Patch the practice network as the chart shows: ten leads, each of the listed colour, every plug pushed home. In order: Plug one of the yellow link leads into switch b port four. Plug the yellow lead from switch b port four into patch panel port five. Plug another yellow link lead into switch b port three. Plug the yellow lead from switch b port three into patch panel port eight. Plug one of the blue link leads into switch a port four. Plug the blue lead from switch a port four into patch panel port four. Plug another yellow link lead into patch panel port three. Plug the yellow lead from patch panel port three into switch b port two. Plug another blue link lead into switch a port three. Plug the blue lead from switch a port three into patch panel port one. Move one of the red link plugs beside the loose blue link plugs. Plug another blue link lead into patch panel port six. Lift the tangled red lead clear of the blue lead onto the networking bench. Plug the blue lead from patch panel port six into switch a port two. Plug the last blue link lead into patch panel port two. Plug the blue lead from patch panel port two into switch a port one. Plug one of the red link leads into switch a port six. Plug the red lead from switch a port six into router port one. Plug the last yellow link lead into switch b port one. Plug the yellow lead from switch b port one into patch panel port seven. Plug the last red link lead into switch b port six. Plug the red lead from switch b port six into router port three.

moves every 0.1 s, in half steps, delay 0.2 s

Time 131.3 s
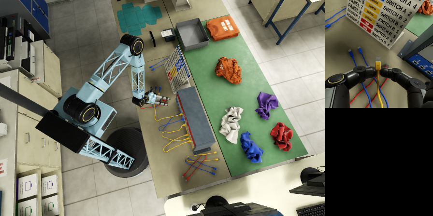C568 R471882438551570549577488437005t500483659i530626655m500512661r470624658e441731455

R494474390503528501500e547512464
R494476390503528501500e548518462
R495478392503528501500e549520459
R495476392503530501500e551518454
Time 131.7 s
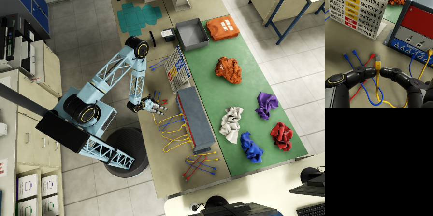C568 R469876416559570540563492423005t500483659i530626655m500512661r470624658e449730449

R495478392503530501500e555520448
R498478393503528501500e555520443
R510482394503526501500e555514443
R528486400503524501500e553508435
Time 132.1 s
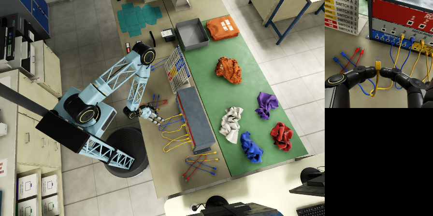C568 R468870391565570527544494410005t500483659i530626655m500512661r470624658e463734436

R558494417502518499500e548490442
R581508433500512500500e541482445
R593520443500508500500e537486447
R594526447501508502500e533490449
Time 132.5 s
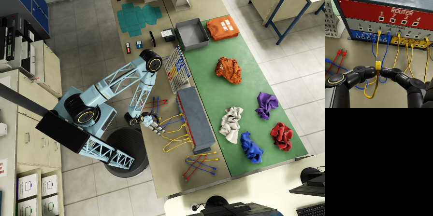C568 R478869373568570519531496405005t500483659i530626655m500512661r470624658e472734424

R592532448501508502500e530496455
R593534449498508501500e527500454
R589542449498508501500e527510454
R586546453499508503500e523520456
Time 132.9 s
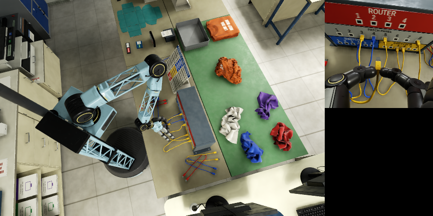C568 R498876362569571516526497404005t500483659i530626655m500512661r470624658e479734413

R577560461501506502500
R568574470500506500500
R549590488e509570478
R537590503e499576494
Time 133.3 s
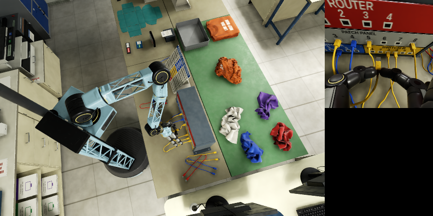C568 R512886355569571514523497403005t500483659i530626655m500512661r470624658e483738406

R529572511e496562500
R529548511
R519522507
R506508504
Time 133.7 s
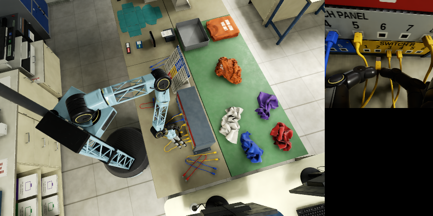C568 R521902355569571513522497402005t500483659i530626655m500512661r470624658e484752402

R501500502
hold
hold
hold
